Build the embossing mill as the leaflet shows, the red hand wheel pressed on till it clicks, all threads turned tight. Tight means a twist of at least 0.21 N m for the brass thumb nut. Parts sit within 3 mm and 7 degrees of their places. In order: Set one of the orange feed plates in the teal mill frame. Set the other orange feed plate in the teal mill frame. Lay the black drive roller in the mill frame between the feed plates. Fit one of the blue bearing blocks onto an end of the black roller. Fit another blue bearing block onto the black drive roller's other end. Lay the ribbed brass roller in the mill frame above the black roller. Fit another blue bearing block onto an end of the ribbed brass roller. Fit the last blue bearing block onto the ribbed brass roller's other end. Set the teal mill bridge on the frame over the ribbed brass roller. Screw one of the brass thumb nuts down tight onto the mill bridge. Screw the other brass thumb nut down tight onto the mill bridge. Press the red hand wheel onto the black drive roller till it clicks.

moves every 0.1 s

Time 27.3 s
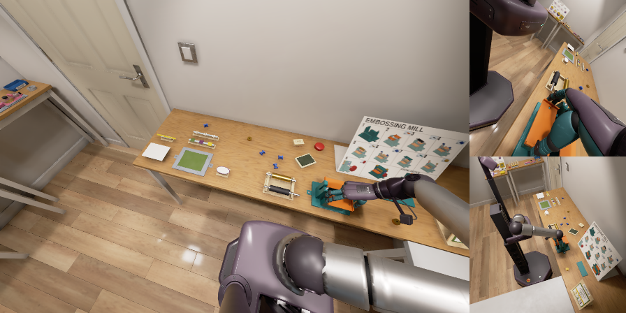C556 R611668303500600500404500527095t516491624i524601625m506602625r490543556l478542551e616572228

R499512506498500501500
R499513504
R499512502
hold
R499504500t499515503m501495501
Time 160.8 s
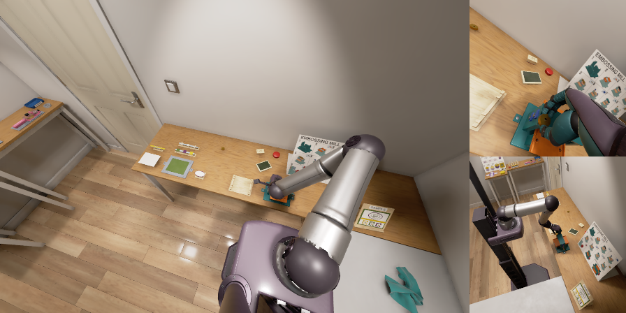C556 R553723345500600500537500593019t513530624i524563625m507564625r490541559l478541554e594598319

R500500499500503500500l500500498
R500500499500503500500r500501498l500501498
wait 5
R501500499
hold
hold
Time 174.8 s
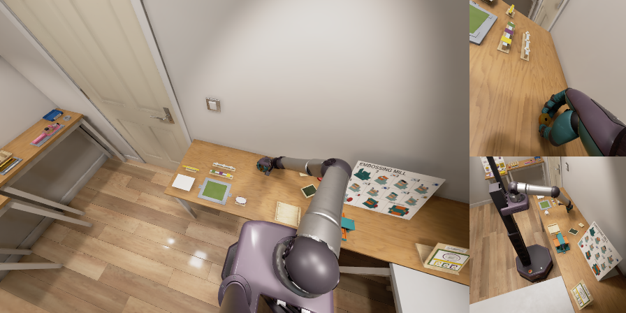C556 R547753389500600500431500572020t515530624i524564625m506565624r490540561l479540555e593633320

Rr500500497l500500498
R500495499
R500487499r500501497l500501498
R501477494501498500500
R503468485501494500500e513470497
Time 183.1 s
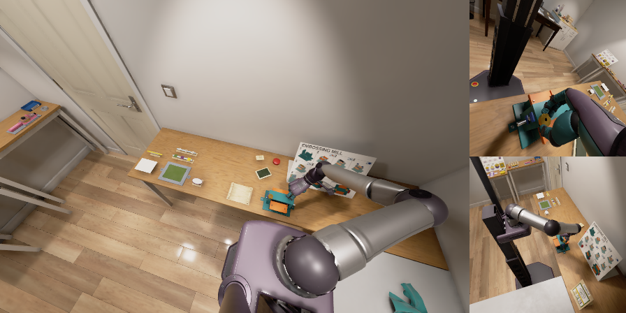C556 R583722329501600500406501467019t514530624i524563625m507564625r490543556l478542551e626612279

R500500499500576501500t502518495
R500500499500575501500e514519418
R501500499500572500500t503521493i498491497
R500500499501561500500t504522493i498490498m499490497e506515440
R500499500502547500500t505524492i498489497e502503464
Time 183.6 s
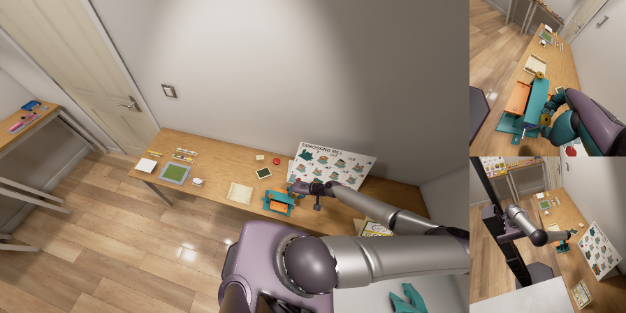C556 R583722329501600498420502559020t513531624i524564625m507566625r490543556l478542551e631612255

R499500500502535501500t505524492i498487496m499487496
R498502499501528501500t504523492
R497501499501525501500t503522492i497488496m500489496e475422593
R498500499500524501500t503521493i497489497m500490496e462422609
R499499500500529500500t505521493i498491497e450438609
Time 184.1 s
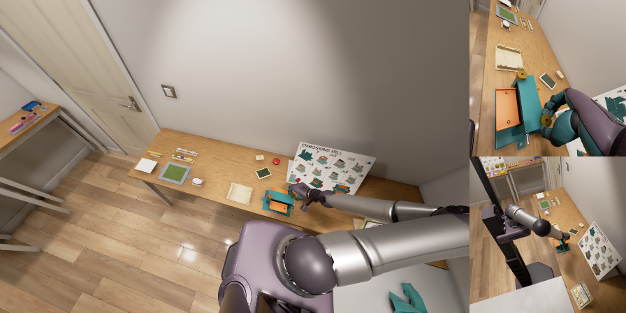C556 R582722329499600499450500587019t511529624i523562625m507565625r490543556l478542551e626596270

R501499500500538499500t508522493e442459602
R502499500500547498500i499493498m499491497e443477588
R502499500500555498500t508522493
R502499500500562498500
R501500499499567498500
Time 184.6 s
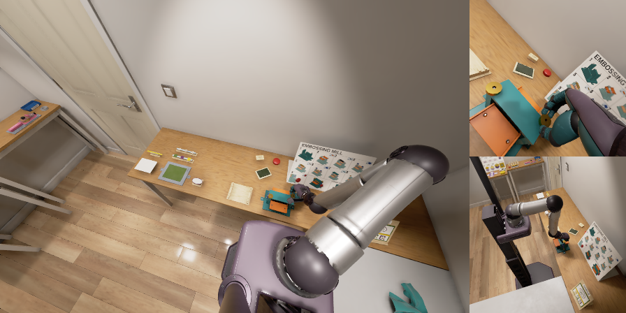C556 R582722330498600500510500599020t514528624i524562625m506564625r490543556l478542551e608586301

R501500499499570498500
R500500498499572498500
R500499498499574498500t504521493m500494497
R500499498499575499500
R499499498499576499500
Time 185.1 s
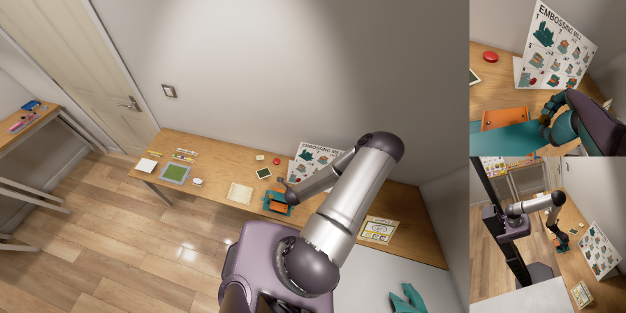C556 R583722330499600501588501548020t515528624i524563625m506563624r490543556l478542551e597590315

R499499498499577499500
R499499499499577500500
R499499499499577500500t503522493i498491497m500493498e512519497
R499500499499577501500
R499499499499577501500
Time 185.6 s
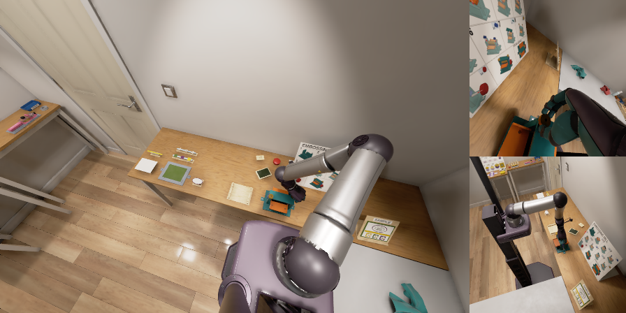C556 R583722329500600501586500449020t515529624i523563626m506564625r490543556l478542551e597596316

R499500499500577501500
R500500499500577501500
R500499499500577501500
R500499499500567501500t501511497i499494498m500495498e531519471
R500499499500546501500t500501500i500499500m500499500
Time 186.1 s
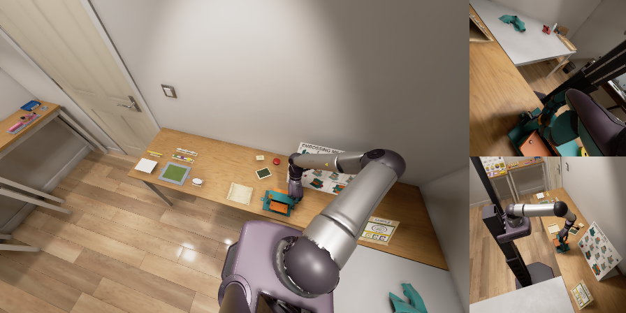C556 R583722329501600501501501400020t515529624i523564626m506564625r490543556l478542551e608604308

R500500499500525501500t500498500i500502500m500502500
R499500499500511501500t500497500i500504500m500504500
R499500499500494500500t500495500i500507500m500507500r500499502l500499501
R499500499500470500500t500495500i500506500r500498504l501498503
R499499499500447500500t500497500i500503500m500503500r500496505l501497504
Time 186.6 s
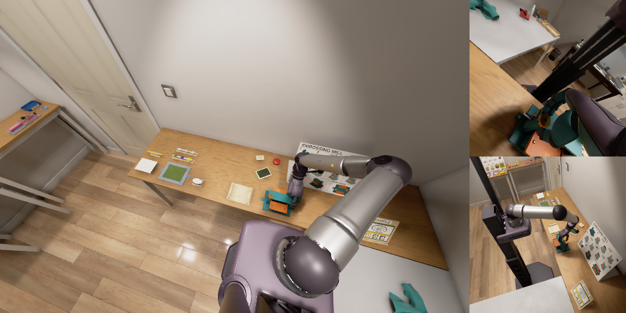C556 R583722329500600501488501401033t515523624i524571626m506571625r490542558l478541553e610605306

R499499500500433500500r500499506l501499505
R499499500500427499500r500500504
R500499499500425499500r500501503l500500503
R500499499500424499500r500500502
R500498499500424499500r500500502l500500502e477478513
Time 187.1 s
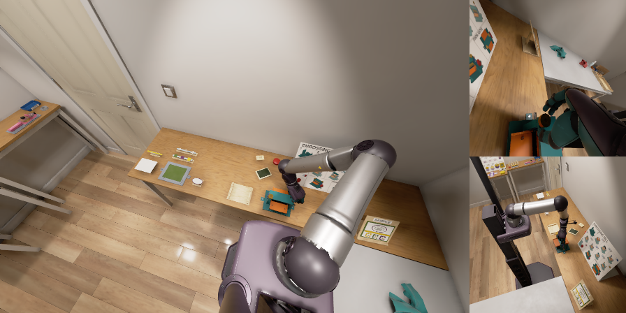C556 R583722329500600501574501433035t515522624i524572626m506572625r490541564l479539558e599598315

R499498499500424500500
R499499499500424500500r500499501
R498499498500424500500e491484501
R498499498500424500500
R498499498500425500500
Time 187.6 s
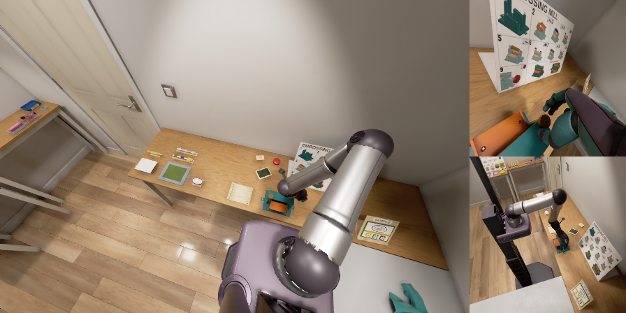C556 R583722330500600500595500530035t515522624i524572626m506572625r490540566l479539560e594591317

R498499498500426500500e517491482
R498500497501427500500
R499500496501428501500e544491456
R499500495500428501500e560496433
R500500495500430501500e571503410
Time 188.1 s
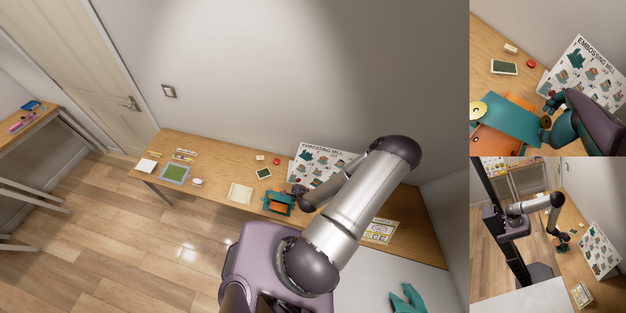C556 R582722330499600500536501593035t515522624i524572626m506572625r490540566l479539560e605587306

R501499496501432500500e573517391
R503499497502438500500e567536381
R505499497502444499500
R509499499501449499500e541579383
R510498500501448498500e525587405
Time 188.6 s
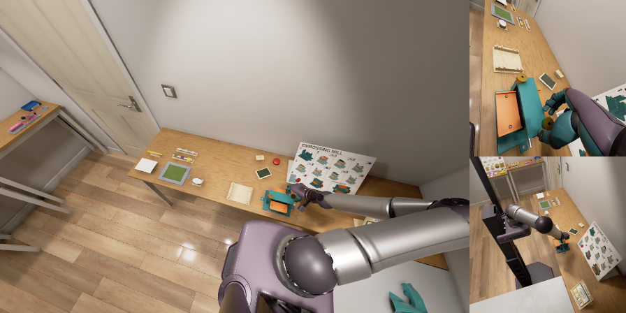C556 R580723329499600499446501584035t515522624i524572626m506572625r490540566l479539560e628600265

R509497501501442499500e510579446
R505497500501436501500e502558487
R502497500500430502500e497539525
R499499501500427502500
R498498501499425501500e490514563
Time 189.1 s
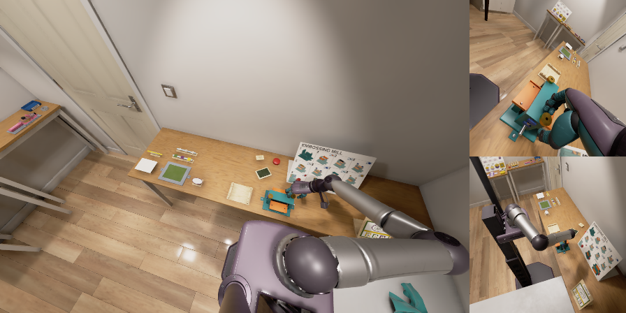C556 R583723329501600500401501513035t515522624i524572626m506572625r490540566l479539560e630623258

R498499501499424501500t500504500i500497500m500499500
R498499500499424500500t501515497i499492498m500493498r500501498l500500498
R499498501499436500500t500505500i500494500m501495500r500501500l501500500e481496562
R499498500499456500500t500499500i500496500m501496500r500500501
R499498500499476500500t499503499i501500500m500500501r500500501l500500501
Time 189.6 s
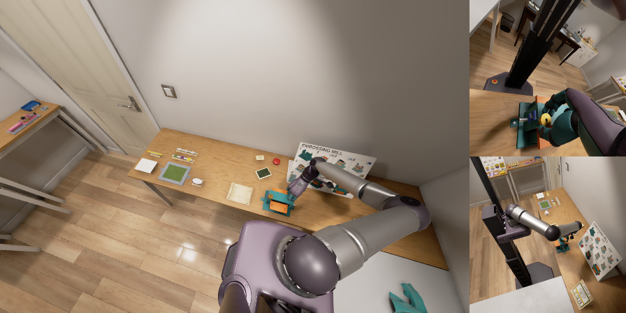C556 R583723329500600501427501432024t516528624i523566625m506567625r490541565l479539559e625624281

R499499500t501518494i499494497m499494497r500500498l500500498
Rt503531488i498488495m499488494r500500497
Rt503530488i498487496m500487494r500500497l501500497
Rt503530488i498487496m500487495r500500497
Rt503531487i498486496r500500497l501500498
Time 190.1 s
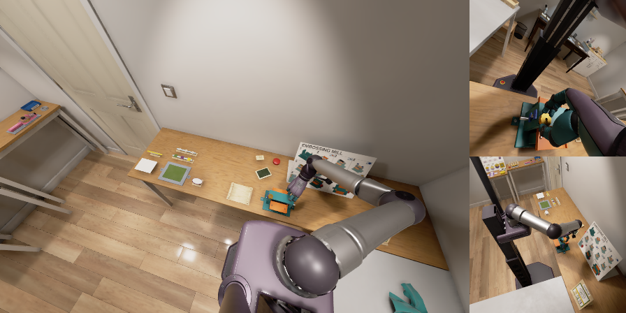C556 R583722329500600500437500422020t516530623i523564624m506565624r490540562l479539556e624624284

Rt503530488i498487496r500500497l500500498
Rt502527489i498488496m499488495r500500497l500500498
R498499499500504500500t502523491i499490497m500490496l500500498
R498499499500523500500t501521492i499491497m500491496r500501497l500501498
R498499498500546500500t501520493i499492497m500492497l500501498e514507459
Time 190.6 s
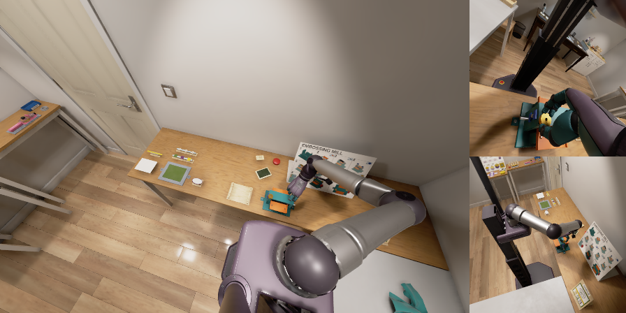C556 R583722329500600500433500426020t516530624i524564625m506566624r491540558l479540553e624624283

R498499498501564500500t501519493
R499499498501572500500t501518494i498492498m500493498r499501499l500501499
R499499499500575500500t501519493m500493497e514498430
R499499499500576501500t501520493m500492497r499502499l500501499
R499499500501577501500
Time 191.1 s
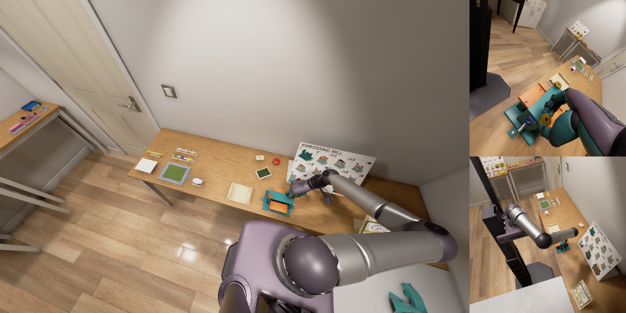C556 R583722329501600499400501508020t516530623i524565625m506566624r490542556l478541551e630624260

R499499500501575500500
R498500500501569500500t502520493i498491497m500491497
R497499500501561501500
R497499500502556502500e476421582
R498498502502558501500t502522492e463434600
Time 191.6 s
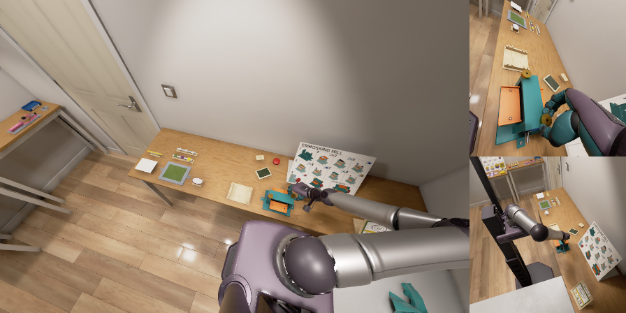C556 R582723329499600499446501584019t515530623i523563624m506566624r490543556l478542551e629601264

R501498502501564500500
R502498502500570498500t503523492
R503498501499574497500i500495499e467502568
R504499500499575497500t503522492m500493497
R503499499498576497500t502521493i500496499
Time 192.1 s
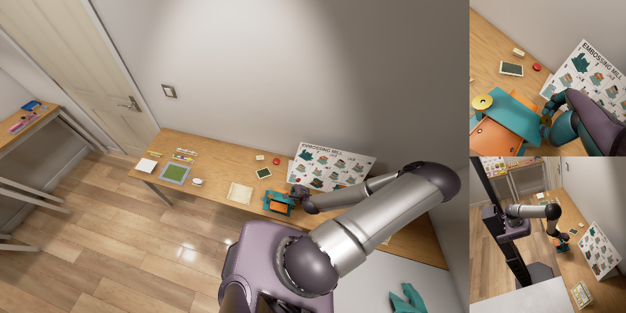C556 R582722330497600501536500593019t516529624i523562624m506565624r490543556l478542551e616593293

R502499498498576498500t502519494m500494498e484531535
R501499498498576498500t501518494i499497499m499495498
R501499498498576499500t500517495
R500499498498576500500i499497499m500496499e497534512
R500499497498576500500
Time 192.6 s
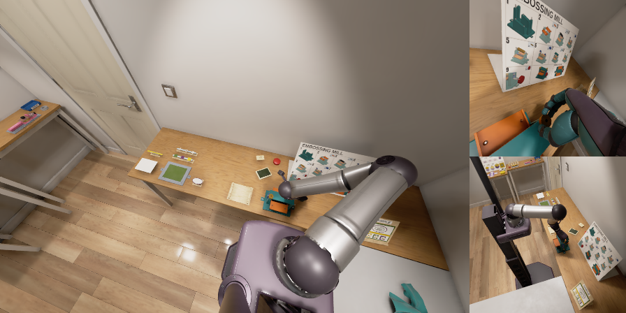C556 R583722330499600502598500518020t517529624i523563624m506565624r490543556l478542551e612605304

R500499497499576500500t500518494m500496498e505537498
R499499497499576501500m500495498
R499499497499576501500
R499499497499576502500t499519494i499495499m500494498e511532484
R499499498499576502500t499520493i499495498
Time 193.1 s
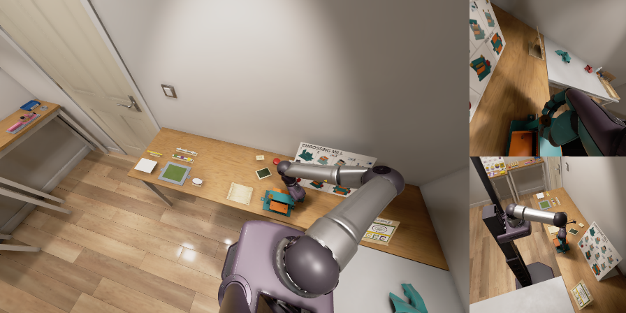C556 R583722329501600501566500425020t517530624i523563625m507566625r490543556l478542551e614618301

R499499498500577502500t500522493i499492498m499491498
R498499498500574501500t500518495i499494499m500493498e518526467
R498499498500557501500t500507499i500498500m500497499
R497499499500535501500t500499500i500502500m500501500
R497499500500517502500t501498500i500504500m500504500
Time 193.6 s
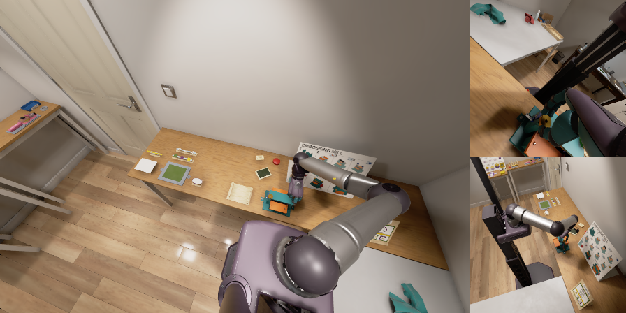C556 R583722329502600500485500401022t515527625i523562625m506565625r490543556l478542551e620626291

R497500501501506502500t501497499i500506500m500506500
R498500501501483501500m500504499
R499500501501459501500
R499500500500438500500t500498500i500502500m500501500r500499502l500499501
R499500500500429500500t499498501i500502501r500498506l501498505e482479531
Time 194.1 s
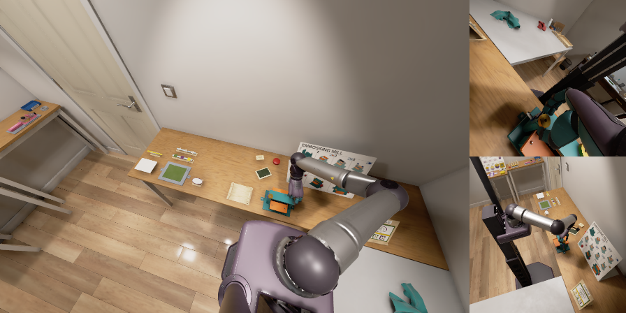C556 R583722329500600501503501400030t516524624i523568625m506570624r490543556l478542551e618624295

R499499500500426499500i500502501r500499505l500499504
R499499499500425499500l501498504e486475521
R499499499500425499500i500501500r500500502l501498503
R499499499500424500500r500500502l501499503e490470511
R499499499500424500500r500500502
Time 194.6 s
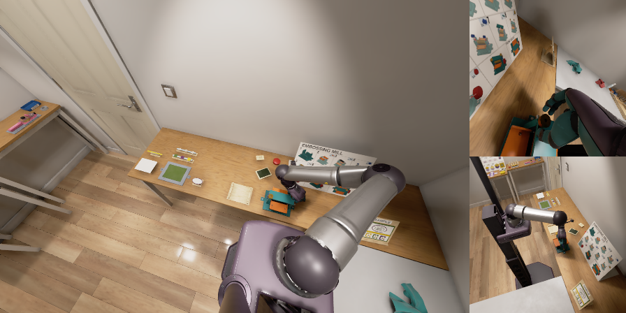C556 R583722329500600501586501450034t516522625i524571626m506571625r490541562l479538557e613613303

R498499499500424500500r500500502e496467500
R498499498500425499500r500500502l500500501
R498499498500425500500l500500501e503466488
R499499498500425500500r500499501
R499499498500425500500r500499501e511466474
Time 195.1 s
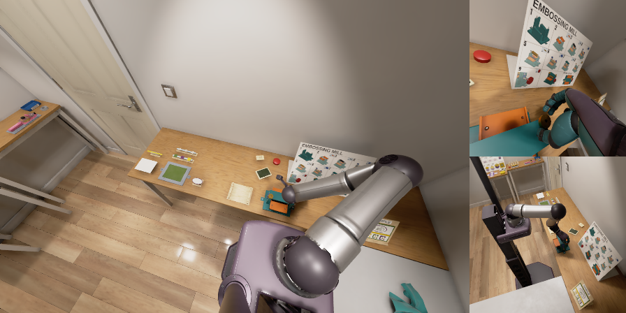C556 R583723330500600500582500558034t515522625i524571626m506571625r490541565l478539559e613600302

R499499497500425500500
R499499497500425500500
R500500496500426500500e523483450
R500501495500428501500e534501430
R502501495500432500500e543524408
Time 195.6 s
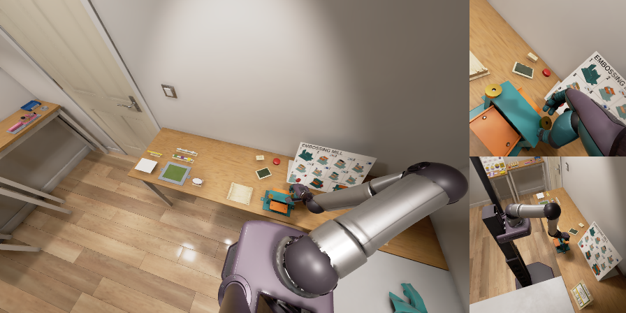C556 R581722330499600500494500600034t515522625i524571626m506571625r490540566l478539559e619590287

R505501495500438500500e544552392
R509500497500441498500e535569398
R510499500501440499500e522576422
R508497501501435500500
R504497502501431501500
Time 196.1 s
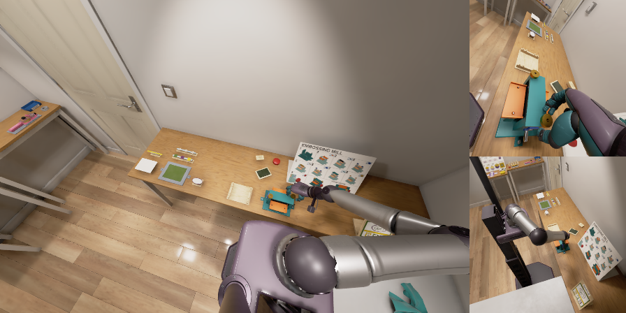C556 R582723329502600499420502560034t515522625i524571626m506571625r490540566l478539559e631612256

R501497502500428502500
R500498502500426502500
R500498502499425502500t500504500i500496500m500496501e487515565
R499498502499425501500t500508498i500496499m500498500
R499498502499427500500t499504500i500496500m500497500
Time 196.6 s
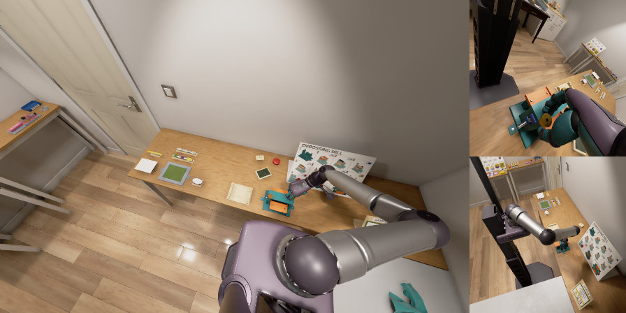C556 R583723329501600501404501473030t516524625i524569626m506569625r490540566l478539559e628622272

R498498502499444500500t500503500e482498552
R498498502499465500500t501514497i499493499m500493498r500500498l501501499
R499498501499484500500t502527490i498487496m499487495r500500497l501500497
Rt503531487i498486495m499486494l501500497
Rt501527489i499488496m499488495r500500497l501500497
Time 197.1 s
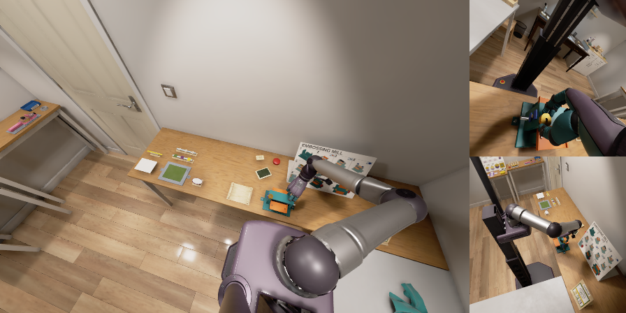C556 R583723329501600501437501423020t517531624i523564625m506566624r490540563l479539557e623621285

Rt501526490i499486496m500486495r500500497
Rt500523491i499488496m500487495l500500498
R498498499500500500500t500521493i498489497m500489496r500501497l500500498
Rt499517494i498492497m500491497l500501498
Rt499514496i499493498m500493498r500501497l500501498
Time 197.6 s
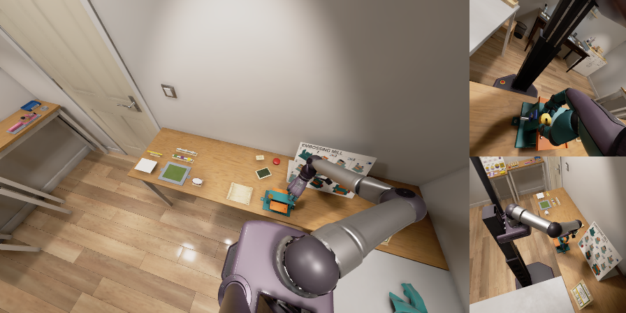C556 R583723329501600500437501422020t517530624i524564625m506565625r490541559l479539553e623621285

R499499499500510500500t498512496i499494498m500494498
R499499499500532500500t498512497i499495499r500501498l500501499
R499499499500553500500t498512497m500495498l500501499e517504452
R499499499500568500500m500494498r500501499l500501499
R499499499501573501500
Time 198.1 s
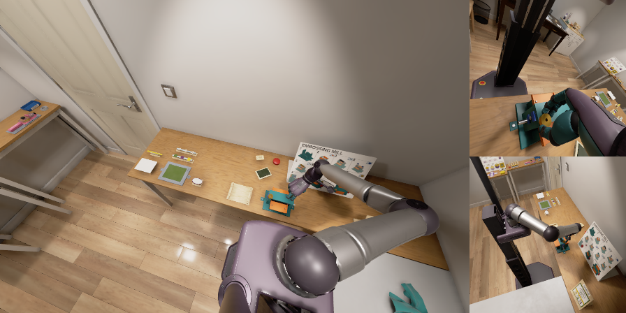C556 R583722329501600500410501457021t514529624i524564625m506565625r490542557l478541551e627622275

R499499500501575501500t501508498i500498499m500496499r499501499l500501499e513495433
R500499500501576501500t501507498m500497499
R500499500500576500500
R499499500500574500500t501508498m500496498l501500500
R498499500501568501500t501510497i499496499m500494498
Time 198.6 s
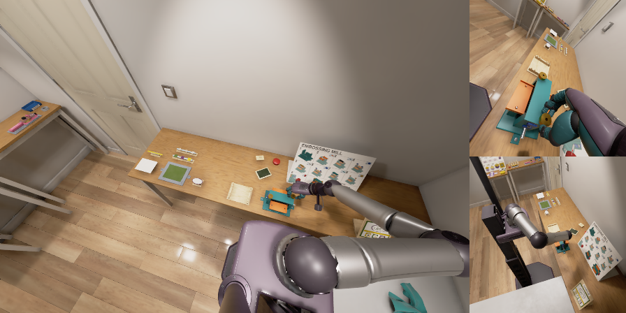C556 R583724329501600498417502555021t515529624i524565625m506566625r489543556l478542550e631615255

R497498500502564501500t502514496i498493498m500492497e483430557
R498497501502564501500t503519494i498492498m500491497
R500497501501569500500
R501497501500573499500i499495499e468479578
R502498500500575498500t505518495i499496499m500493498
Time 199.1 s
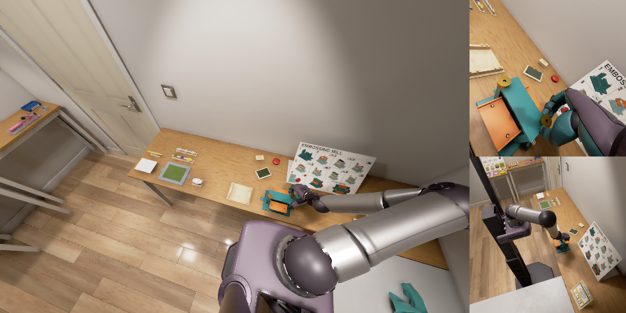C556 R582723330497600500493500600020t513528624i523562625m506564625r489543556l478542551e622593280

R502498499499575497500t505517495i500497499m500495498
R501499499498575497500t504515496i500498499m500496498e484529544
R500499498498575498500t503513496i500498499m500497498
R499499498498576498500t502512497i499499500
R499499498498576499500m500497499e492543521
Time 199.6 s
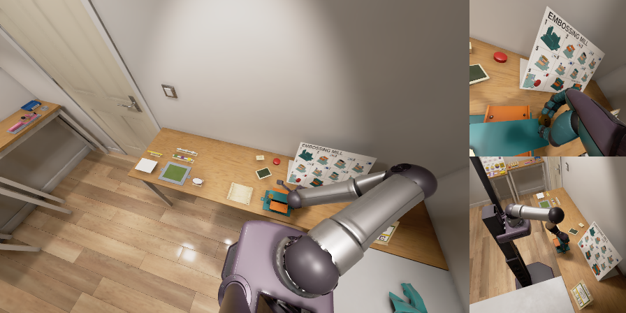C556 R583723330498600501576500566021t516528624i524563625m506564625r489543556l478542551e617603297

R499499499499576499500t501515496i499496499m500496499
R499499499499576500500t501516496e498544506
R498499499499576500500t501515496
R499499499499576501500t502514497i500497499e502540495
R499499499499576501500t502513497m500497499
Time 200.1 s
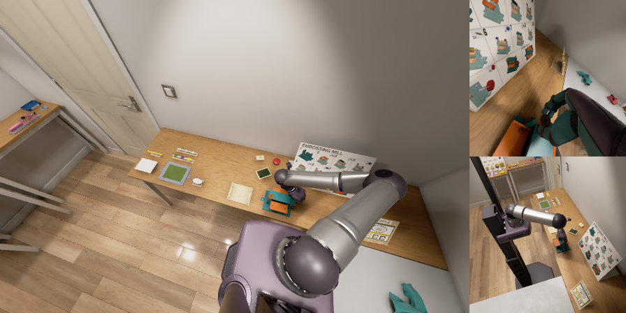C556 R583723329501600501591500459021t516528625i523563625m506564625r489543556l478542551e616620299

R499499499500576501500t502512497e507537483
R499499500500577501500t501511497i499498499
R499499500500577501500t501510497m500498499
R499499500500575501500t501509498i499499500
R499499500500559501500t501504499i500499500m500499500e511521471
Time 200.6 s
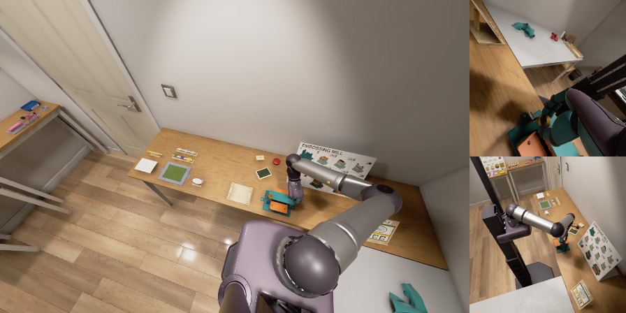C556 R583723329501600500522500402022t515527625i523564625m506564625r489543556l478542551e619632291

R499499500501537502500t501500500i501500500m500501500
R499499500501519501500t501498500i501503500m500503500
R499500501501507501500t501496500i500505500m500505500
R499500501501486501500t500495499i500506500m500505500r500499504l500498503
R499500501500461501500
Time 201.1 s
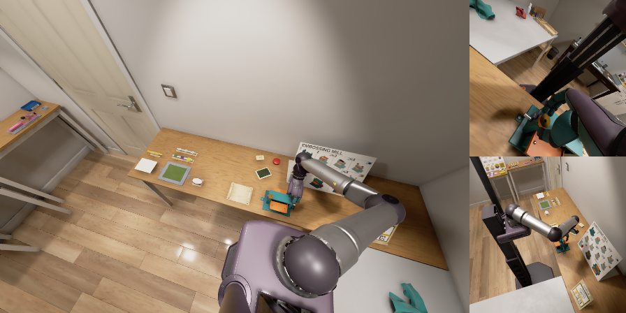C556 R583722329501600500482500402031t516523625i524568625m506569625r489542557l478541551e621635287

R499500500500440500500t499499500i500503500m500502500r501497504l501498506e488481530
R499500500500429500500r500499505l500500504
R499499499500426500500l500500502
R499499499500425500500t500501500r500501503l500500502e491470521
R499499499500425499500r500500502
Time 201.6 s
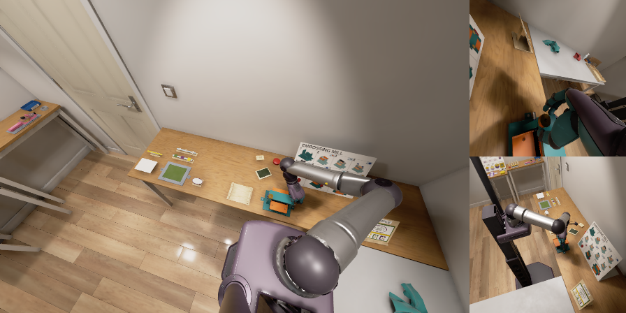C556 R583723329500600501565501424035t515522625i524571625m506571625r490541564l478540557e617625297

R499499499500424499500r500500502
R499499499500424499500l501500501e496463507
R499499499500424500500r500500501
R499499498500425500500l501500501e503461492
R499499498500425500500
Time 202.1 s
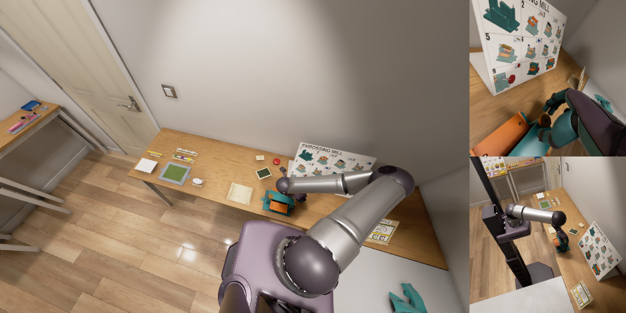C556 R583723330500600501598500518034t515522624i524571625m506571625r490540566l479540559e616611299

R499499498500425500500e506460481
R499499498500425500500
R499499498500425500500e511463468
R499499497500424500500
R499499496500424500500
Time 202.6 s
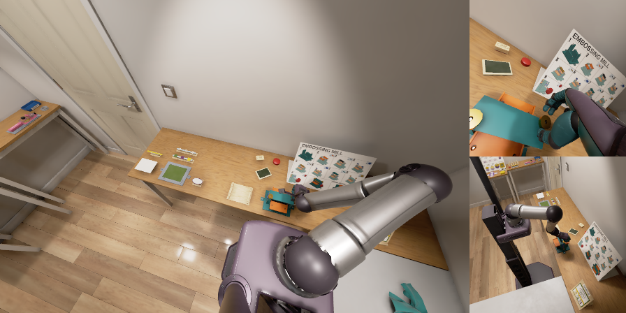C556 R582723330499600500535500594034t515522624i524571625m506571625r490540566l479540559e618595291

R500500496500424500500
R501501495500428500500
R505502495499433499500e537550401
R509501495500436498500e530569408
R511499498501434499500e519571434
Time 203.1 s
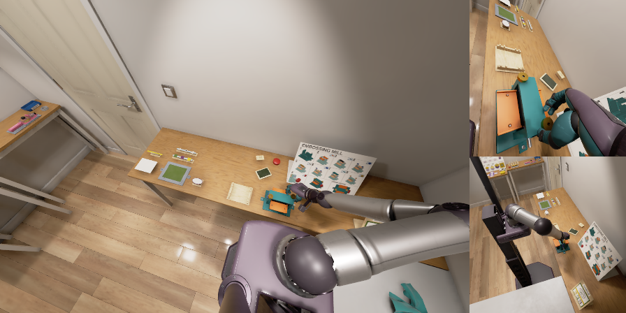C556 R581723329500600499442501581034t515522624i524571625m506571625r490540566l479540559e629602264

R508497501501430501500
R503497503501427502500
R500497503500426502500e495534537
R499498502500425502500
R499498502499425501500t500502500
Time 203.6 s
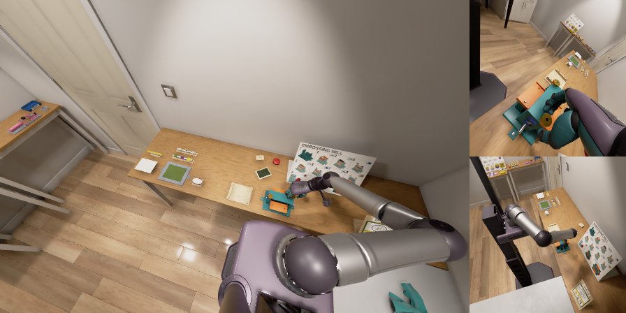C556 R583723329501600501400501496034t515522624i524571625m506571625r490540566l479540559e630620265

R499498502499425501500t501512497i499495499m500495498r500500499l500500499e480506570
R499498503499433500500t500505500i500496500m500495500r500499500l500499500
R499498502499452500500t500503501
R498498501499473500500t499496501i500498501m500497501r500500501l500500501
Ri500497500m500497500
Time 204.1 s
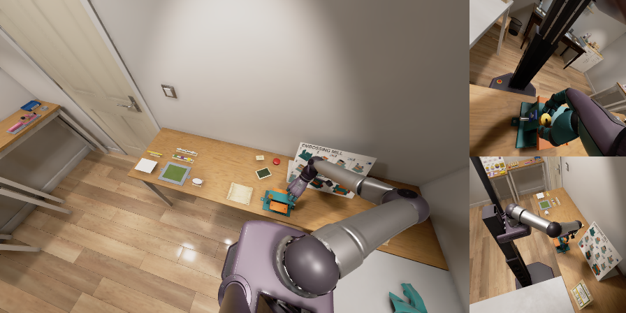C556 R583723329500600501434501424025t516527625i524567625m506567625r490540566l479539559e624620285

Rt500505499i500499500m500498500
R500499500500499500500t501519495i499494498m500494497r500500498l500500498
Rt502529491i499490497m499489495r500500497l501500497
Rt502521493i499492497m499490495r500500497
Rt502519494i499492498m500490496r500500497l501501497
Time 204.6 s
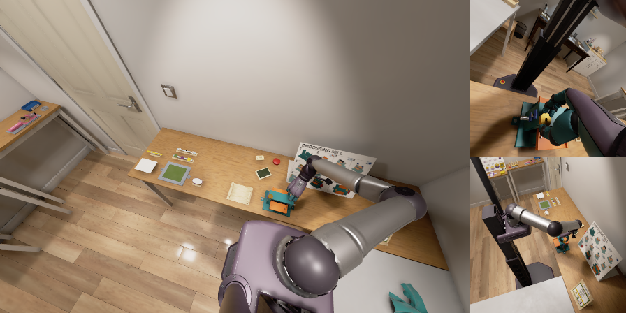C556 R583723329500600500437500422020t515530624i524565625m506565625r490540564l479539557e623620286

Rt502517494i499493498r500500497
Rt502516495i499494498m500491497r500500497l500500498
Rt501515496m499492498r500500497l500500498
R498499499t501514496i499495499l500500498
Rt501513496m500493497r500501497l500501498
